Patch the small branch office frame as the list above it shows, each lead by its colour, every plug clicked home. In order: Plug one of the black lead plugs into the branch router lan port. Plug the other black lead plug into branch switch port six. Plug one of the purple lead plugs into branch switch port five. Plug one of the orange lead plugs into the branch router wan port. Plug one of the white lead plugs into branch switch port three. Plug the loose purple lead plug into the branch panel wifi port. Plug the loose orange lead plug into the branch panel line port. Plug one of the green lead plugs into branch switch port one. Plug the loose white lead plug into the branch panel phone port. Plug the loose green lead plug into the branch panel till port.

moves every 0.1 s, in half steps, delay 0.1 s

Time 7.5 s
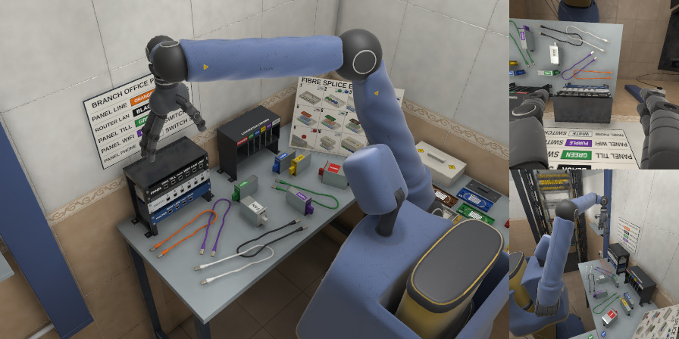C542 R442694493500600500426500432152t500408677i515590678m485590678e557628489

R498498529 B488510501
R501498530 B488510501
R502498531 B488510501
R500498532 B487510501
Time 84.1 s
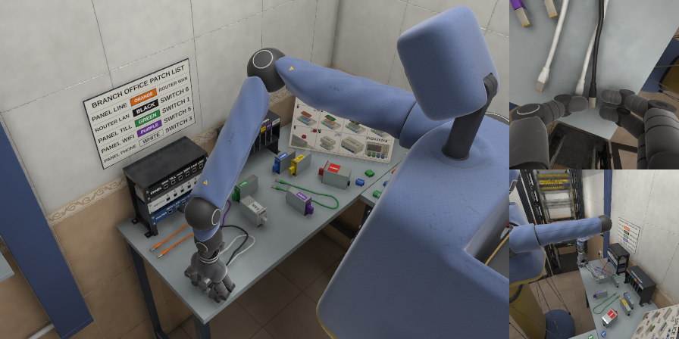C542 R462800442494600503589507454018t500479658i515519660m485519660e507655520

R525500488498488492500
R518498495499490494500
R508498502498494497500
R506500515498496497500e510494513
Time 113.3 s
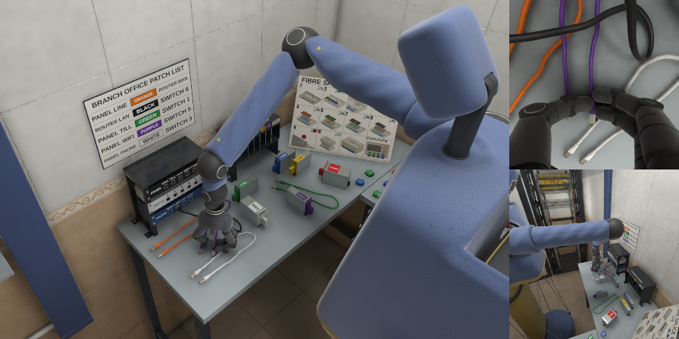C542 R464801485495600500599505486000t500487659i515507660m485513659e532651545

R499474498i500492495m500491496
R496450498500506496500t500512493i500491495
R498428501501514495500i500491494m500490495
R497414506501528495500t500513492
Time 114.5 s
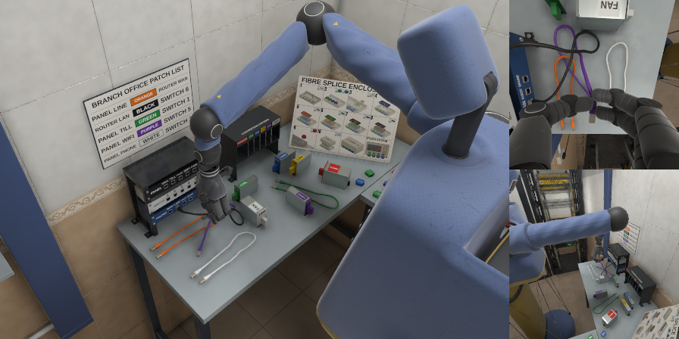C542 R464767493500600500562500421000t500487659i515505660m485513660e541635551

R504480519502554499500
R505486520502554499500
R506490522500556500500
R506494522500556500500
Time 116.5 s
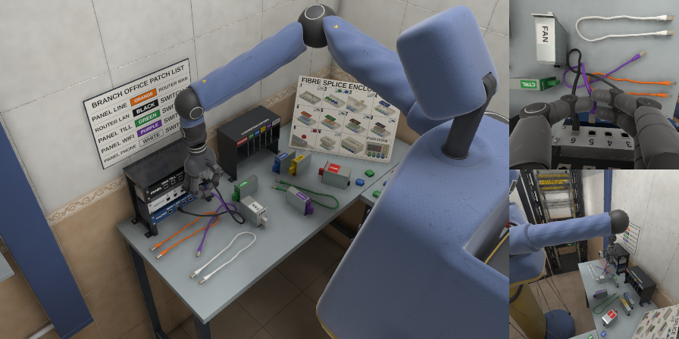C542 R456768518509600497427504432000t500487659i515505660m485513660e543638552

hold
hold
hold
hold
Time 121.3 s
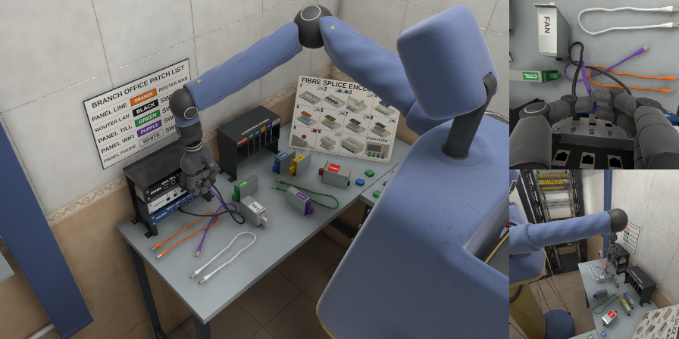C542 R453768521510599500428507431000t500487659i515504660m485513660e539637550

R497496499
R497498499
R497498502
R501498497
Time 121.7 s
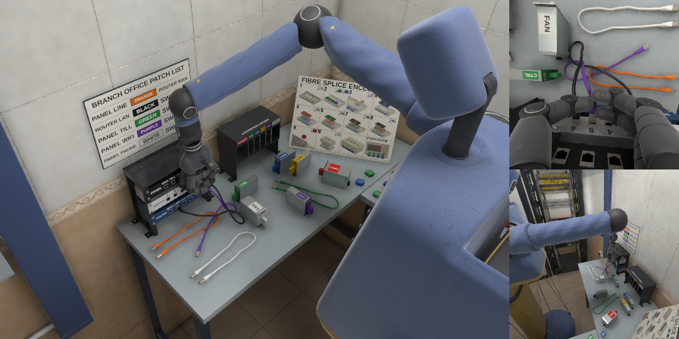C542 R453768521510599500428507431000t500487659i515504660m485513660e539637549

hold
hold
hold
hold
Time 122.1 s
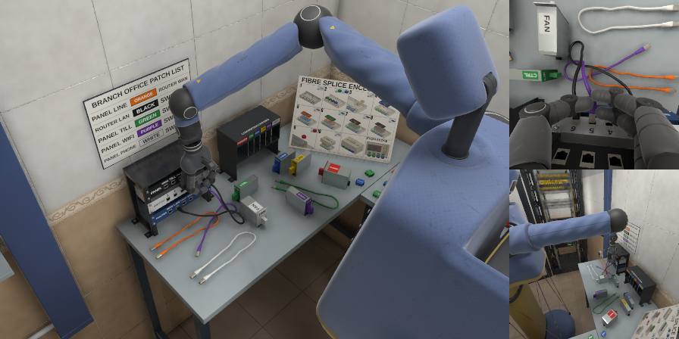C542 R453768521510599500428507431000t500487659i515504660m485513660e539637549

hold
R500496496
R501494495
hold
R499496498
hold
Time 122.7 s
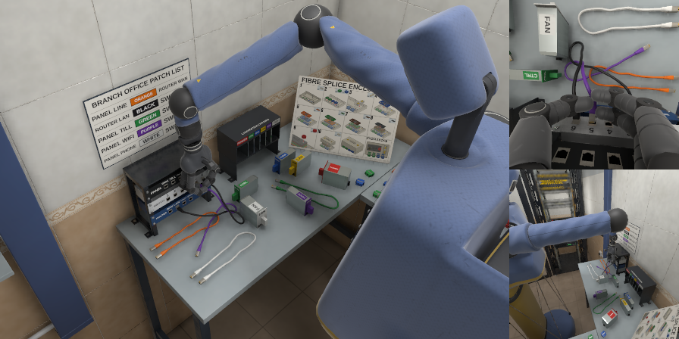C542 R453767521510599500428507431000t500487659i515504660m485513660e539637550

hold
R498496497
hold
hold
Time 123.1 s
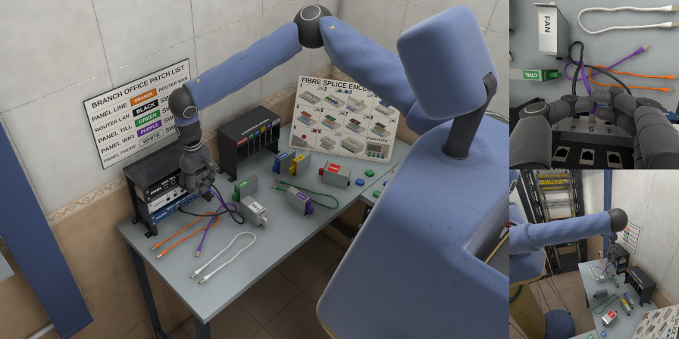C542 R453767521510599500428507431000t500487659i515504660m485513660e539637549

R498496497
hold
R500496496
R501496497502496499500
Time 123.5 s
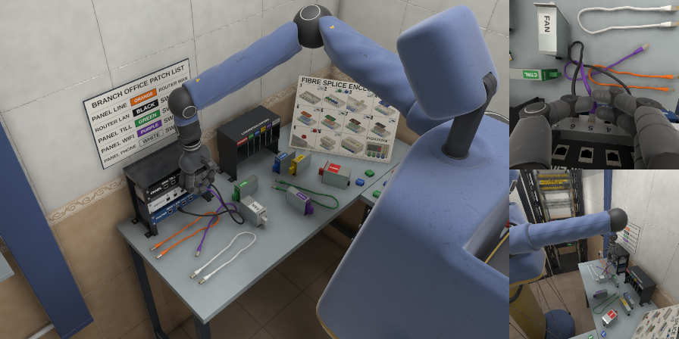C542 R453767521510599500428507431000t500487659i515504660m485513660e539637549

R500498500503494501500
R500498500503492501500
R500498500501494502500
R500498500501496502500
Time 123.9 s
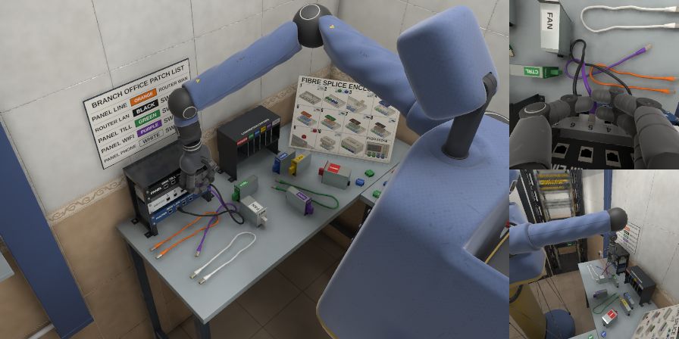C542 R453767522510599501431508428000t500487659i515504660m485513660e539636549

hold
hold
R499498498503500501500
R497498499504498502500
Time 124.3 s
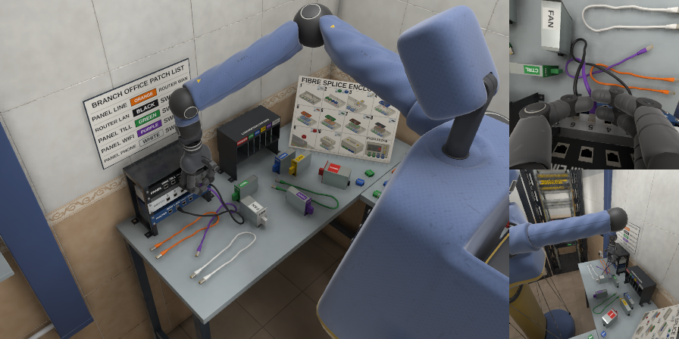C542 R453767522509600502431508428000t500487659i515504660m485513660e539636549

R497498499506498506500
R497496502506498506500
R496496505506498506500t500516489m500486493
R494498506507498505500
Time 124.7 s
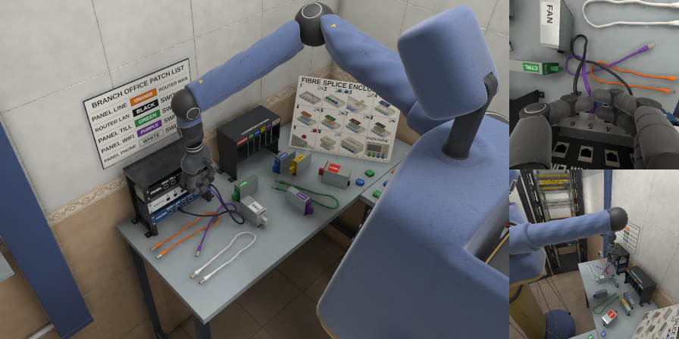C542 R452767522506600505432508427000t500487659i515504660m485513660e540636550

R492498507507498505500
R489498509
R489496509
R488496511
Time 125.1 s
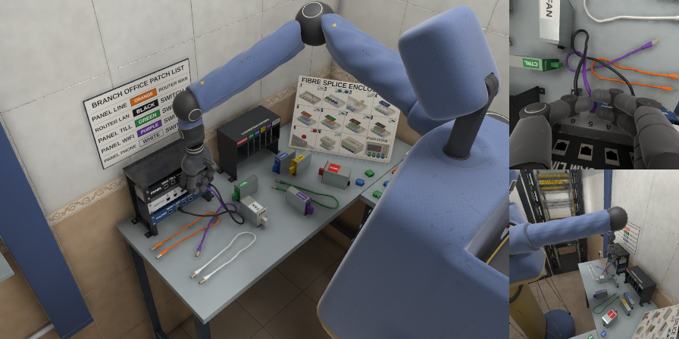C542 R452767523504600508433509426000t500488659i515504660m485513660e540635550

R486496512
R485496513
R483496514
R481496515
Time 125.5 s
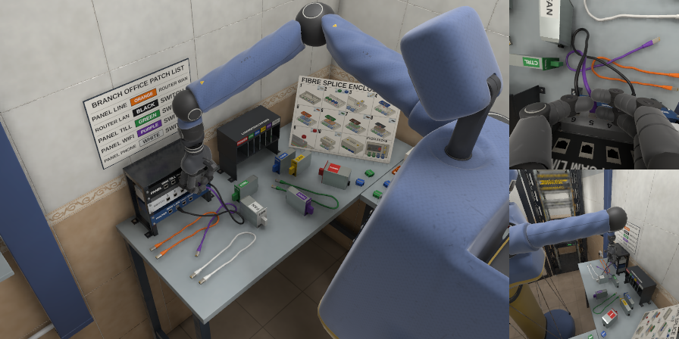C542 R451767524504600508433509426000t500488659i515504660m485513660e540636549

R483496514
R481494515
R479494516
R499498498500500500500
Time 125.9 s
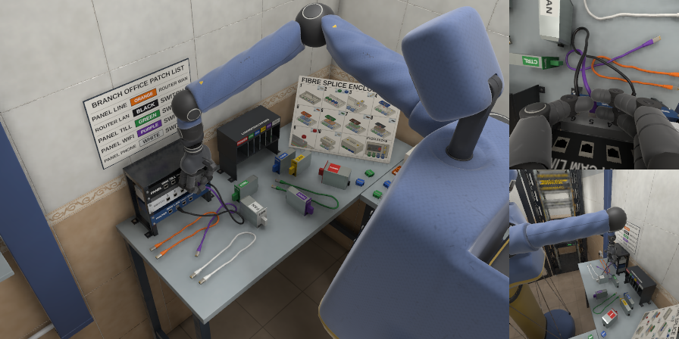C542 R451767524504600508433509426000t500488659i515504660m485513660e539636549

R499496498
hold
hold
hold
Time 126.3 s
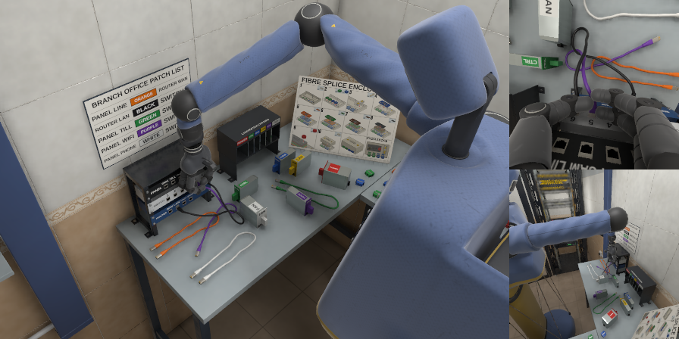C542 R451767524504600508433509426000t500488659i515504660m485513660e540636550

hold
R497494499501500502500t500515490i500490493
R499494498t500508494i500497496m500492496
Rt500498498i500509499m500501498
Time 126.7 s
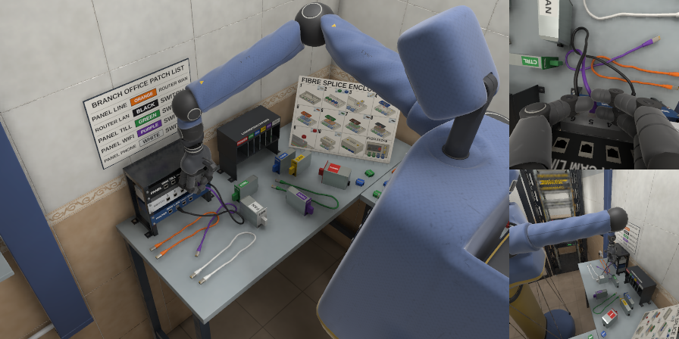C542 R451767524503600508433508427000t500488660i515504660m485513660e540636550

R501494497t500491500i500515500m500506499
Rt500490501i500515501m500507500
R502496496t500492500i500509501
Rt500498499i500503500
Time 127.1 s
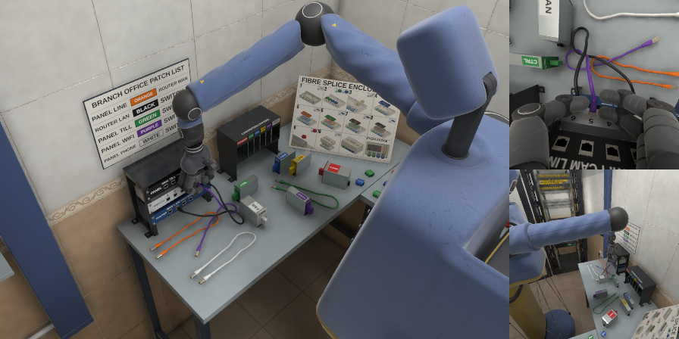C542 R451767524503600509433508426017t500479659i515519660m485518660e540636550

hold
hold
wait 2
R513488479497500499500
R526478457494496501500
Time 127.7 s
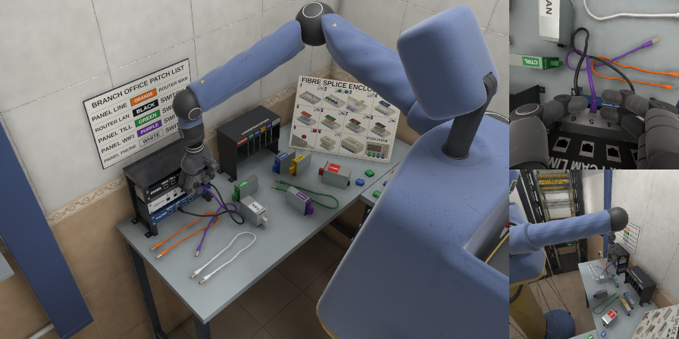C542 R451767524503600509433508426019t500479658i515520660m485520660e541636550

R531470434492486502500
R528470417490472503500e512482505
R513478410493458500500
R495488415495446499500
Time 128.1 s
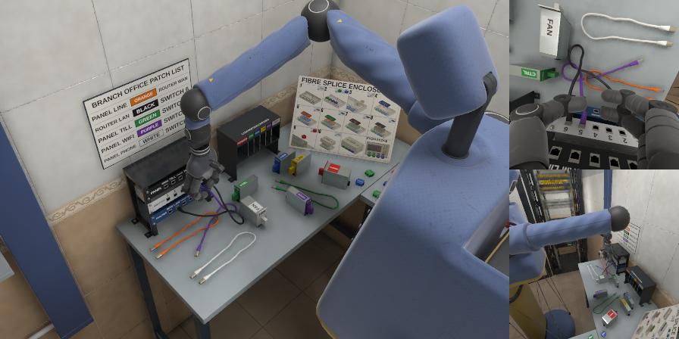C542 R457762512501600504441503420019t500478658i515520660m485520660e544633552

R482498420499440498500
R476500431499440498500
R472502435502440499500e451486459
R470504439502440499500e448486454
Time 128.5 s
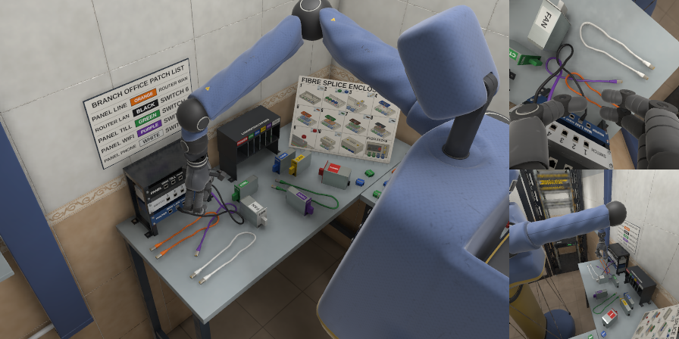C542 R454761496501600503478503403019t500478658i515520660m485520660e536630546

R467508443503442501500e451488454
R464514445503442501500
R460518449504440502500
R454526455504440502500
